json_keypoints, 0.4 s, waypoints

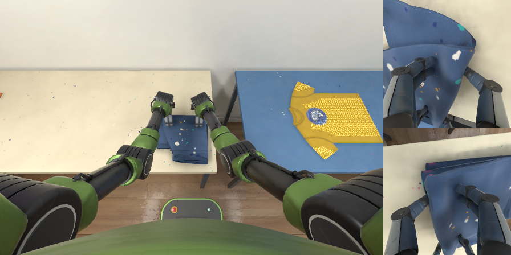R 601 -41 860, -20 1 -98, -98 4 20, 41, tips 0 -33 145, 12 23 146, -12 28 147. L 609 131 858, -19 -2 -98, 98 10 -19, 46, tips 0 32 146, 12 -30 147, -12 -31 147. Base. Head 0 63. Camera 99 1 1773, 45 0 -89, 0 -100 0
{"right": {"points": [624.0, -42.5, 977.5, 630.5, -42.2, 853.8, 570.5, -40.0, 865.8], "thumb": [0.0, -32.9, 145.2], "index": [11.5, 23.4, 146.4], "middle": [-11.5, 27.6, 146.6]}, "left": {"points": [632.5, 133.2, 976.2, 641.2, 134.4, 852.1, 577.3, 127.6, 864.8], "thumb": [0.0, 32.4, 145.9], "index": [11.5, -29.8, 146.9], "middle": [-11.5, -30.6, 146.7]}, "base": [0.0, 0.0, 0.000], "head": [0.001, 1.100]}

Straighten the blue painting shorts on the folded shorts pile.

{"right": {"points": [623.3, -42.8, 982.1, 646.8, -42.8, 858.8, 573.9, -40.2, 866.7], "thumb": [0.0, -35.9, 145.2], "index": [11.5, 35.4, 146.4], "middle": [-11.5, 34.0, 146.5]}, "left": {"points": [627.9, 132.5, 980.0, 650.3, 135.3, 856.8, 579.6, 127.8, 864.6], "thumb": [0.0, 34.1, 145.8], "index": [11.5, -32.1, 146.8], "middle": [-11.5, -33.7, 146.5]}}
